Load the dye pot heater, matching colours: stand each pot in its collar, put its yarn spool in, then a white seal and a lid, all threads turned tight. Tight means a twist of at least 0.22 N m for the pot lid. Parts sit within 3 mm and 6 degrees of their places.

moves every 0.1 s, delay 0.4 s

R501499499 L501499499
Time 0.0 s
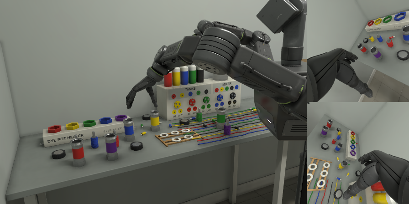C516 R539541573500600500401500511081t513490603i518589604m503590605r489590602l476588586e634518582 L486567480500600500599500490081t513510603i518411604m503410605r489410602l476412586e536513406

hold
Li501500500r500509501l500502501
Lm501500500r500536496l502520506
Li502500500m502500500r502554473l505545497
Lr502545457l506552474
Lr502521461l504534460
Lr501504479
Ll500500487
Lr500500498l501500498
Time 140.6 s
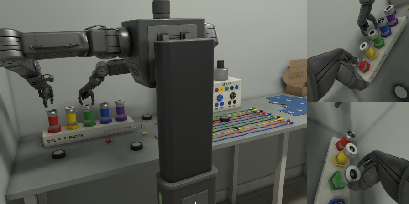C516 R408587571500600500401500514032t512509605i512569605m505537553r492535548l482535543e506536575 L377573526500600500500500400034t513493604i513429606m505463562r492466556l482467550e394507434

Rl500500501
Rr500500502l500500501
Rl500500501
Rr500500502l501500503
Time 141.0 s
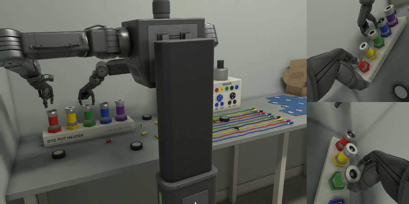C516 R408587571500600500401500514034t512507605i512572605m505536560r492534552l482533547e506536575 L377573526500600500500500400034t513493604i513429606m505463562r492466556l482467550e394507434

hold
R503495499 L505500499500502500500
R506489500 L510501500500504500500
R515483501500501500500 L520504500500509500500
R528480503 L530506501500514500500
R543480505500502500500 L539508502500519500500e496504505
R555481507500502500500 L544510502500522500500e495505507
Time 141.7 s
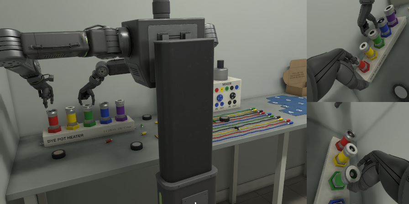C516 R408587571500600500401500514035t512507605i512572605m505536562r492534555l483533550e506536575 L378573526500600500500500400034t513493604i513429606m505463562r492466556l482467550e394507434

R563483507499503500500 L547510502500523500500e494505509
R566484507499503500500 L548511502500524500500e493504512
R567485507499503500500 L548511502500524500500
R568486508500503499500e561493517 L547512502500524500500
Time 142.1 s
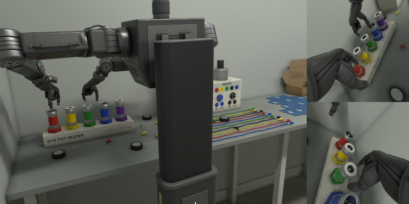C516 R415581572500600501401500515035t512507605i512572605m505536562r492534555l483533550e513535581 L386576526500600500486500401034t513493604i513429606m505463562r492466556l482467550e394507435

R568488508500503499500e563491513 L547512502500524500500
R568489508 L547512502500524499500
R568491508499502499500 L547512501500523499500
R569492508499503499500 L548512501500523499500
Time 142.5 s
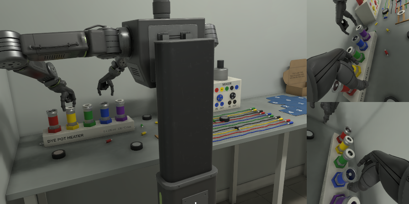C516 R436575575499600500402499519035t512507605i512572605m505536562r492534555l483533550e532534590 L401579528500600500460500409034t513493604i513429606m505463562r492466556l482467550e391509438

R568494507499503499500 L548513502500523500500
R565495507499503499500 L548513502500524500500
R556496506 L547513502500524500500
R544497504499502499500 L547513502500524500500
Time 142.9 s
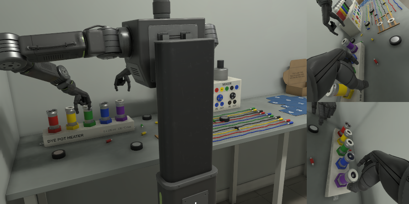C516 R458572579499600501402499522035t512507605i512572605m505536562r492534555l483533550e554532594 L416584529500600500436500423034t513493604i513429606m505463562r492466556l482467550e387510446

R529498503 L547514502500524500500e494515549
R515499501500501500500 L547514501500524500500e497516552
L546515501500523500500e501517554
L546515502501523500500e505519555
